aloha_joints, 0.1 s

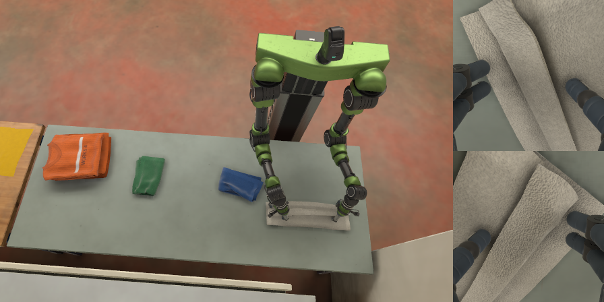R joints -16 6 98 19 -71 152, 520 -52 828, -6 0 -100, -71 -70 4, 75, tips 0 -47 146, 12 45 147, -12 45 147. L joints 14 -2 107 23 -76 144, 488 279 829, -6 0 -100, 92 -40 -6, 74, tips 0 46 146, 12 -45 147, -12 -45 147. Torso joints 638. Base. Camera 961 -327 2599, -40 -3 -91, -10 99 2
[0.240, -0.034, 1.871, 0.401, -1.330, 2.505, 0.59, 0.000, 0.046, 0.146, 0.012, -0.045, 0.147, -0.012, -0.045, 0.147, -0.287, 0.105, 1.706, 0.339, -1.243, 2.650, 0.59, 0.000, -0.047, 0.146, 0.012, 0.045, 0.147, -0.012, 0.045, 0.147, 0.638, 0.000, 0.000, 0.000]

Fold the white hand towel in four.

[0.244, -0.044, 1.882, 0.403, -1.332, 2.502, 0.59, 0.000, 0.046, 0.146, 0.012, -0.045, 0.147, -0.012, -0.045, 0.147, -0.290, 0.097, 1.715, 0.337, -1.244, 2.654, 0.60, 0.000, -0.047, 0.146, 0.012, 0.045, 0.147, -0.012, 0.045, 0.147, 0.638, 0.000, 0.000, 0.000]
